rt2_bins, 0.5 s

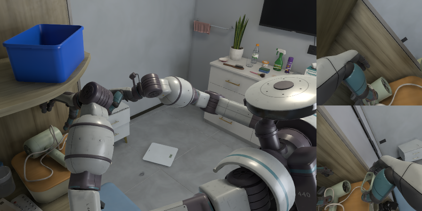R 752 297 181, 8 84 -54, 98 -17 -13, 67, tips 22 14 154, 30 101 155, 6 103 154. L 759 488 223, 39 29 -87, -86 -21 -46, 87, tips 21 -4 153, 30 -112 155, 6 -112 154. Camera -127 819 781, 62 -61 -49, -69 -72 3

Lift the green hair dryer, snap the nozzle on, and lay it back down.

0 128 128 128 128 128 128 142 127 128 128 128 128 128 128 128 128 133 136 126 144 136 131 67 128 128 128 128 128 128 128 128 128
